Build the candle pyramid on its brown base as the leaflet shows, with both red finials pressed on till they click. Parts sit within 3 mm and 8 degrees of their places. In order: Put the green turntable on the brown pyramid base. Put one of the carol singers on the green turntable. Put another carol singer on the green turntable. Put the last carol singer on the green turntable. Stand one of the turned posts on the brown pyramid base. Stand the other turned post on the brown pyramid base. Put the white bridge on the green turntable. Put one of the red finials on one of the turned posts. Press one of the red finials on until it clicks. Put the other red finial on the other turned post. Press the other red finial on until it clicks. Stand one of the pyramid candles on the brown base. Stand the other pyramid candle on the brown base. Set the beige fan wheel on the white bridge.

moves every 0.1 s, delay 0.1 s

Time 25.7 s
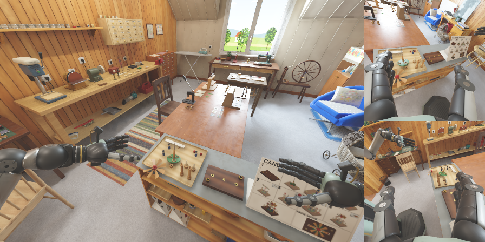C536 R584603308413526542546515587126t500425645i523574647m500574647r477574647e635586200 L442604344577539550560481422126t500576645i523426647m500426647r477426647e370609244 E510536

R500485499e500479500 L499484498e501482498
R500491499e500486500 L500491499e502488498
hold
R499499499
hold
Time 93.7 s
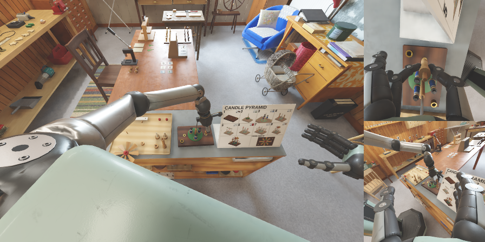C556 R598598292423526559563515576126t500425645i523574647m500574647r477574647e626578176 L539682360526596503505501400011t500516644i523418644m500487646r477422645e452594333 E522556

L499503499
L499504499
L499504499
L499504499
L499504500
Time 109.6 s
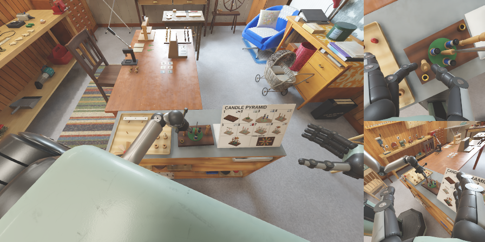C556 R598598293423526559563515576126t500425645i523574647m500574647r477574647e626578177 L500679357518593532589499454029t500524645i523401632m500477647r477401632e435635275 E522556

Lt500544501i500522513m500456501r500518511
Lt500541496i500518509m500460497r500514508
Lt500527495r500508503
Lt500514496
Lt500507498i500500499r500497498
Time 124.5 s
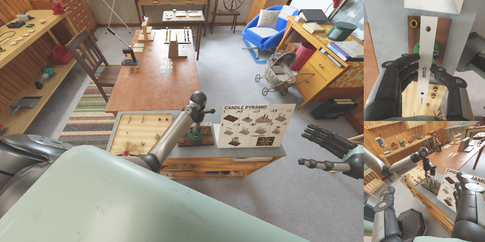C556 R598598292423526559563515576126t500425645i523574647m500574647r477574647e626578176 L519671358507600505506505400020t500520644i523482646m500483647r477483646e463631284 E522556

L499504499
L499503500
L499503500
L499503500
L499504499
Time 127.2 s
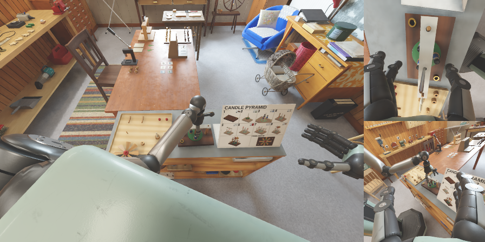C556 R598598293423526559563515576126t500425645i523574647m500574647r477574647e626578176 L520677358507600505506505400107t500563649i523409638m500439650r477409638e463631283 E522556

Lm500491497r500493494
hold
L498499499t500501499m500500499
L498496499t500497499m500505500
L498491499t500493499m500508500
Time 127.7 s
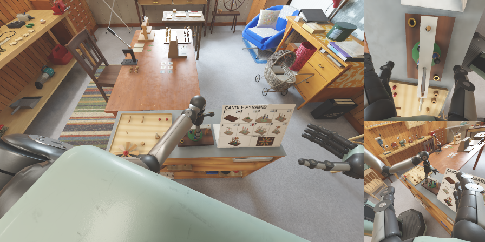C556 R598598292423526559563515576126t500425645i523574647m500574647r477574647e626578176 L519677358507600505506505400126t500574645i523398629m500427647r477398629e463631283 E522556

L496485500500499500500t500490499m500510500
L494480502500498499500t500489500m500510500
L487479503500495498500t500491500m500510500
L481480504501492498500t500493500m500511500
L478482505501491498500t500494500m500511500
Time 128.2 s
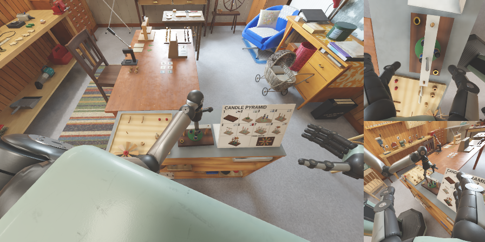C556 R598598292423526559563515576126t500425645i523574647m500574647r477574647e626578176 L514667360508599507513505401098t500560645i523398629m500444647r477397629e461631283 E522556

L477483506501491498500t500494500m500511500
L478485507501491497500t500493500m500511500
L478488508501491497500t500492500m500512500
L479493508500491497500t500491500m500512500
L480498508500491498500t500491500m500512500
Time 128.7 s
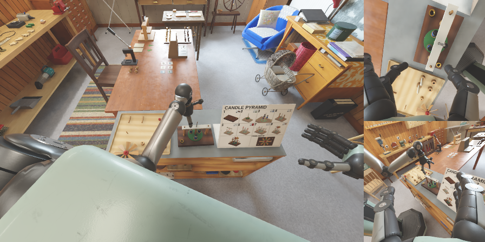C556 R598598293423526559563515576126t500425645i523574647m500574647r477574647e626578176 L504661363512599510529506404075t500552645i523398629m500459647r477397629e459632282 E522556

L480503510501491498500t500491500m500512500
L480507511501491498500t500491500m500512500
L481512511501491497500t500492500m500505500
L482515512502491497500t500491500m500505500
L482517513502491498500t500490500m500504500
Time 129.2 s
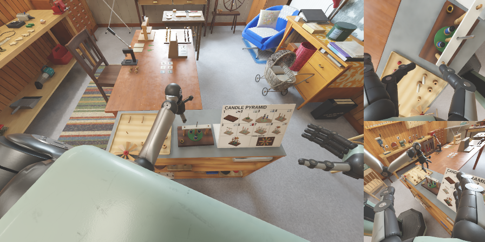C556 R598598292423526559563515576126t500425645i523574647m500574647r477574647e626578176 L494665369515598513545505411049t500541646i523398629m500474647r477397629e457633281 E522556

L482518513501491498500t500489500
L482518513501491497500t500488500
L483518513501491497500t500494498i500501501m500509497r500501501
L483518513501491497500t500498499i500499500m500500499r500500501
L482518513502491498500t500497499m500499500
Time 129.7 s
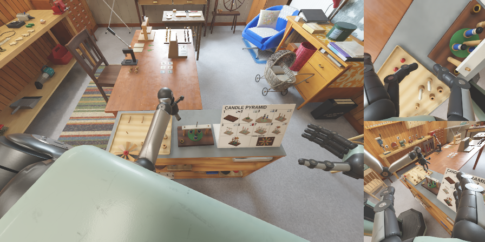C556 R598598292423526559563515576126t500425645i523574647m500574647r477574647e626578176 L484676378517597517561503421028t500528645i523397629m500482645r477397629e459633280 E522556

L482518513502491498500t500496500i500501501m500502500
L483517513501491497500t500489498i500504503m500513496r500503503
L483518513501491497500t500499501i500499499m500498501r500499499
L482519513502491498500t500500501i500497497
L481518513502491498500i500496496
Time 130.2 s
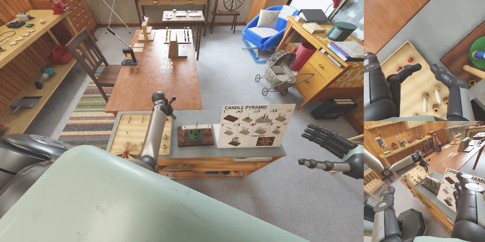C556 R598598292423526559563515576126t500425645i523574647m500574647r477574647e626578176 L476686384518596522573502432020t500522644i523401633m500484645r477399631e461632282 E522556

L482518512501491497500t500501500i500496496
L484519511501492497500
L486518510501493498500i500496496
L490515506501495499500
L495512502
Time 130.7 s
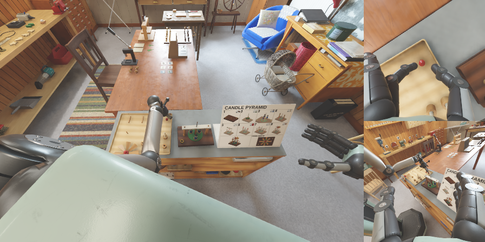C556 R598598292423526559563515576126t500425645i523574647m500574647r477574647e626578176 L468696391518595526582499443028t500524645i523401632m500478647r477397629e464630287 E522556

L499507500
hold
hold
L498500499
hold
hold
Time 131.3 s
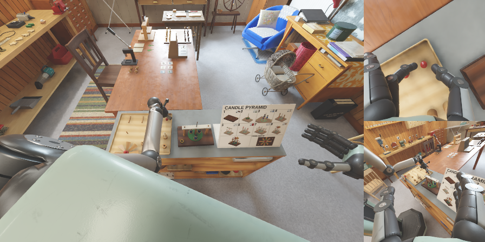C556 R598598292423526559563515576126t500425645i523574647m500574647r477574647e626578176 L467699391518595526583500444028t500524645i523401632m500478647r477397629e464629287 E522556

L499501500
L499504500
L498509500
L498512500
L499510500
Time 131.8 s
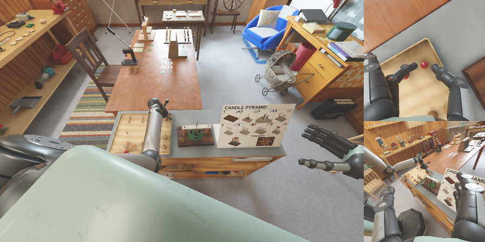C556 R598598292423526559563515576126t500425645i523574647m500574647r477574647e626578176 L467701391518595526583500444028t500524645i523401632m500478647r477397629e464629288 E522556

L499506500
hold
hold
L499500499t500499500i500496497m500502500
Lt500495500m500505500
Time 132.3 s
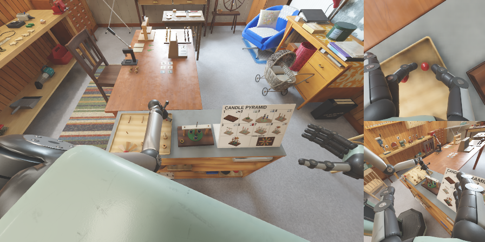C556 R598598292423526559563515576126t500425645i523574647m500574647r477574647e626578176 L467704391518595526583500444028t500524645i523401632m500478647r477397629e464629289 E522556

Lm500506500
Lt500495500m500506500
Lt500495500m500506500
Lt500495500m500506500
Lt500495500m500506500
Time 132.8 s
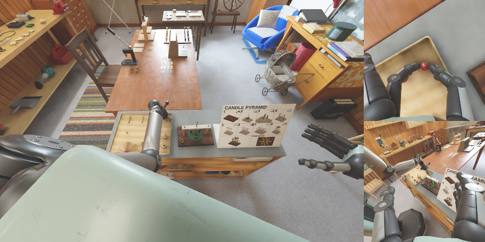C556 R598598292423526559563515576126t500425645i523574647m500574647r477574647e626578176 L467704391518595526583500444015t500518645i523397629m500485647r477397629e464629289 E522556

Lt500498499i500501500m500505498r500501501
Lt500494498i500503503m500511495r500504503
Lt500490496i500506505m500517492r500506505
Lt500490496i500506505r500506505
Lt500488495i500506505m500517493r500506505
Li500506505r500506505
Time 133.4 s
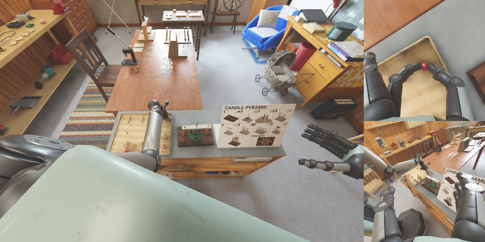C556 R598598292423526559563515576126t500425645i523574647m500574647r477574647e626578176 L467704391518595526583500444012t500517645i523403634m500487647r477403634e464629289 E522556

Lt500489496i500507505r500507505
Lr500507505
hold
Li500505503r500504502e490502500
Le482504499
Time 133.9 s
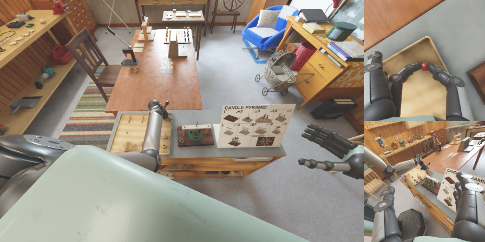C556 R598598292423526559563515576126t500425645i523574647m500574647r477574647e626578176 L467704391518595526583500444012t500517645i523411640m500487647r477412640e464629289 E522556

Li500505503e481504499
Li500504502r500504502e482504500
Lr500505503e482502502
L500500499e481501503
Li500503501r500504502e481500505
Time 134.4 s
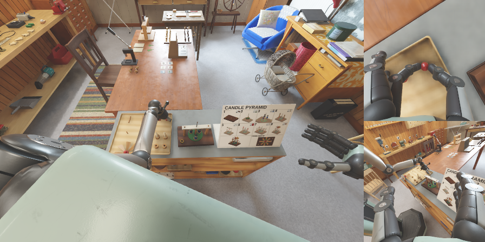C556 R598598292423526559563515576126t500425645i523574647m500574647r477574647e626578176 L467704391517595527583501444012t500516645i523417643m500487647r477417643e454631288 E522556

Lr500501500e481499506
Le481498507
L499500499i500503501r500502501e480497508
Le480496510
Lr500503501e479495511
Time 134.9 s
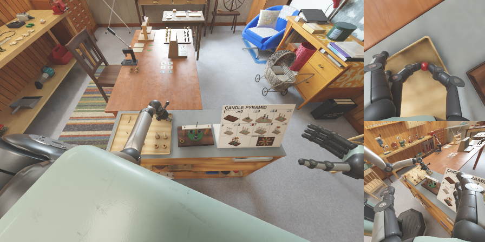C556 R598598292423526559563515576126t500425645i523574647m500574647r477574647e626578176 L467704391517595527583501444012t500516645i523422645m500487647r477419644e441630291 E522556

L499500499e479494512
Le480492513
L499500499499501499500e481491514
Le481490515
L499500499e481489515
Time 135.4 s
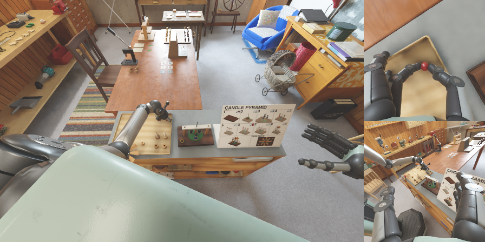C556 R598598292423526559563515576126t500425645i523574647m500574647r477574647e626578176 L467704391517595527583501444012t500516645i523422645m500487647r477420644e431627296 E522556

Le482487515
L499501498e483486516
Le484485516
Le485485517
L498501499e487485517
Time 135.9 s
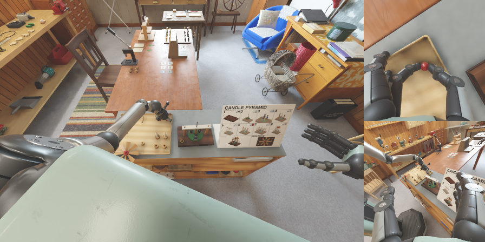C556 R598598292423526559563515576126t500425645i523574647m500574647r477574647e626578176 L467704391518595527582501443012t500516645i523422645m500487647r477420644e421621304 E522556

L498501498499500500500e489484516
L499499498e491484515
L504488498499502499500e493489511
L513478497500505499500e498494507
L529474496500510500500
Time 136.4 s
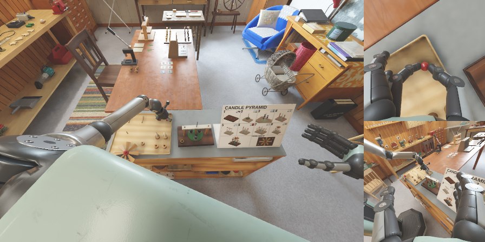C556 R598598292423526559563515576126t500425645i523574647m500574647r477574647e626578176 L469701391518595526581500442012t500516645i523422645m500487647r477421644e414613311 E522556

L543477493500514500500
L550479493500516500500
L549480493500517500500
L548479493500517500500
L547479492500516500500
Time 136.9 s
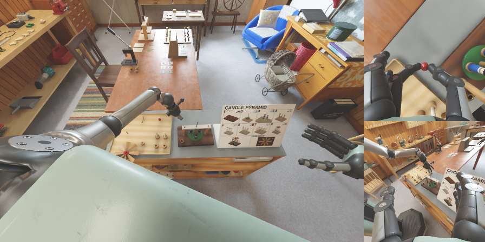C556 R598598292423526559563515576126t500425645i523574647m500574647r477574647e626578176 L496688387525595519560501420012t500516645i523422645m500487647r477421645e426611318 E522556

L547479491499516500500
L547479490499517500500e533487517
L543479485500516500500
L538479480500515500500
L534478472500516500500
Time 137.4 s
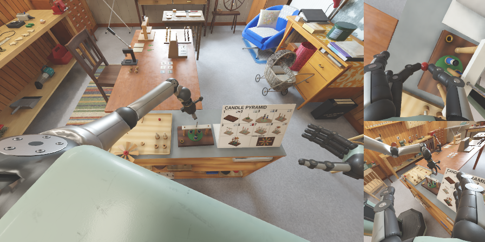C556 R598598292423526559563515576126t500425645i523574647m500574647r477574647e626578176 L519678381529595512535500406012t500516645i523422645m500487647r477422645e439607324 E522556

L529479466500515500500
L525479462500514500500e511495504
L521481461499513500500e506489508
L514491470499510500500e503489508
L509501480499506500500e501492506
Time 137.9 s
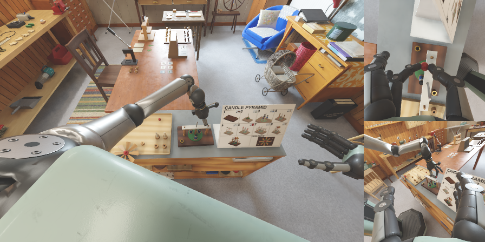C556 R598598292423526559563515576126t500425645i523574647m500574647r477574647e626578176 L534668362531595504509501400012t500516645i523422645m500487647r477422645e446605326 E522556

L503505490e500495505
L500503498e500496504
hold
L498500500
hold
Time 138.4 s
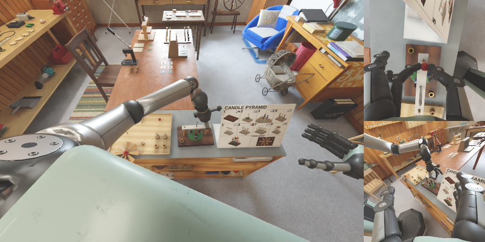C556 R598598292423526559563515576126t500425645i523574647m500574647r477574647e626578176 L536669358531595502506500400012t500516645i523422645m500487647r477422645e446602328 E522556

L499499499
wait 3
L500500500
L502500501
L503500501
L503500501501501499500
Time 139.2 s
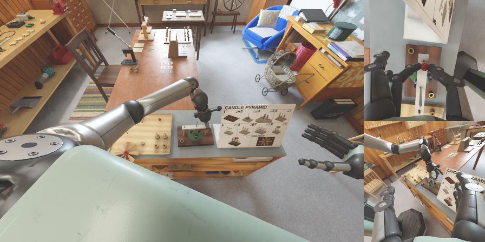C556 R598598292423526559563515576126t500425645i523574647m500574647r477574647e626578176 L536670359531595502506500400012t500516645i523422645m500487647r477422645e447602329 E522556

L502501501
L501502501
L501502501
L500502500
L499503499
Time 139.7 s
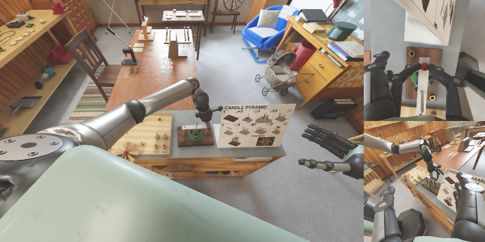C556 R598598292423526559563515576126t500425645i523574647m500574647r477574647e626578176 L538671360532595502505501400012t500516645i523422645m500487647r477422645e448602328 E522556

L498503499
L498503499
L498503500
L499502500
L499499499
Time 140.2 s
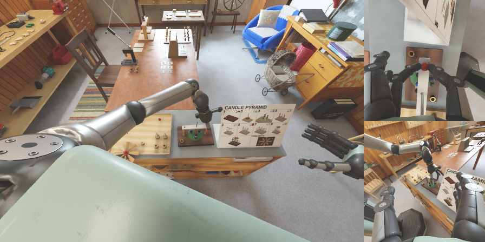C556 R598598292423526559563515576126t500425645i523574647m500574647r477574647e626578176 L538673360532595502505501400012t500516645i523422645m500487647r477422645e448602328 E522556

hold
hold
hold
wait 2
Lt500492497m500512495
Lt500498499m500504499
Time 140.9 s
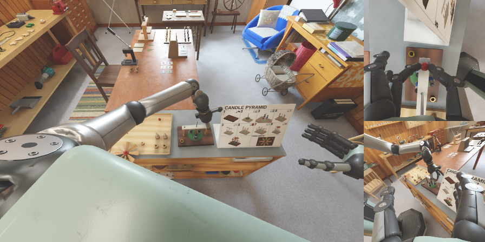C556 R598598292423526559563515576126t500425645i523574647m500574647r477574647e626578176 L538672360532595502505501400012t500517645i523422645m500486647r477422645e448602328 E522556

Lt500501500m500499500
hold
Lt500501500m500499500
Lt500501500
Lt500504500m500497500
Lt500505500m500496500
Lt500504500
Lt500501500i500488494r500489494
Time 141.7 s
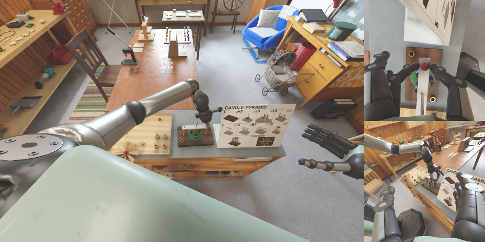C556 R598598292423526559563515576126t500425645i523574647m500574647r477574647e626578176 L538673360532595502505501400021t500521645i523422645m500482647r477422645e448602328 E522556

L499498499t500499500i500486492r500483490
L498493499i500486492r500484490
L498489500i500487491r500486490
L498488500i500490493r500491493
L498490500i500491493r500493495
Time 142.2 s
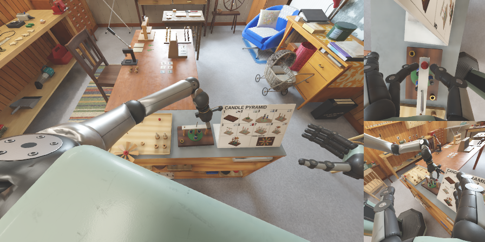C556 R598598292423526559563515576126t500425645i523574647m500574647r477574647e626578176 L538670360532595502505501400023t500521645i523405635m500481647r477403633e448602328 E522556

hold
Lm500500499
Lm500502499
L499499499t500496500m500505499
Lt500495500m500505500
hold
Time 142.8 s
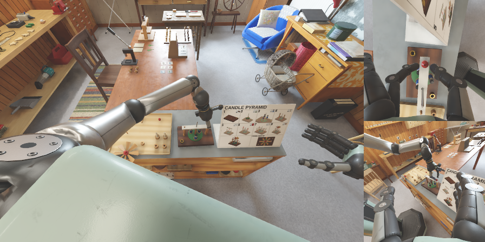C556 R598598292423526559563515576126t500425645i523574647m500574647r477574647e626578176 L538668360532595502505501400020t500521645i523398630m500482646r477397629e448601329 E522556

Lt500495500m500504500
Lt500495500m500505500
Lt500495500
Lt500495500m500505500
Lt500495500m500505500
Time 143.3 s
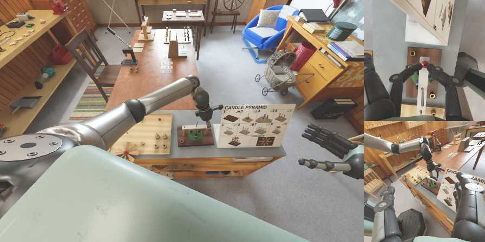C556 R598598292423526559563515576126t500425645i523574647m500574647r477574647e626578176 L538668360532595502505501400007t500514645i523398630m500489646r477398629e448601329 E522556

Lt500495500m500505500
Lt500495500m500504500
L499501499t500498499m500504498
L499504499t500491496i500503503m500515493r500502502
L498506499t500490495i500506505m500516492r500508506
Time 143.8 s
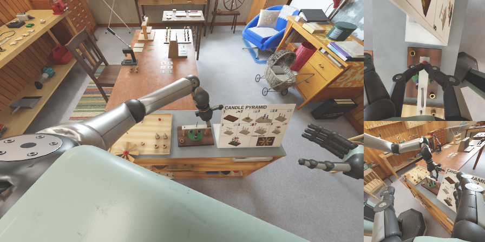C556 R598598292423526559563515576126t500425645i523574647m500574647r477574647e626578176 L538668360532595502505501400000t500508645i523398630m500494647r477398629e448601329 E522556

L498506499t500497499m500505498r500508506
L498508499t500495498i500506505m500508497
L498510499i500505503r500505504
L498511499i500503502r500502502
Li500500499r500501500
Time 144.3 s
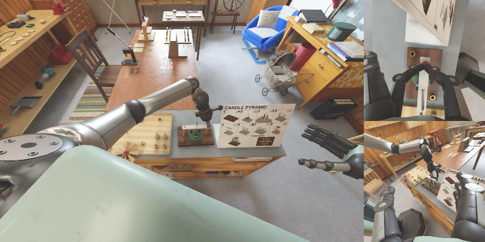C556 R598598293423526559563514576126t500425645i523574647m500574647r477574647e626578177 L538669361533594503505501400000t500508644i523405636m500494646r477406636e448602329 E522556

L497510498i500499499r500499499
hold
hold
hold
L497502498i500499500m500508497r500499499
L495494500499499501500t500497499i500497498m500505498r500497498
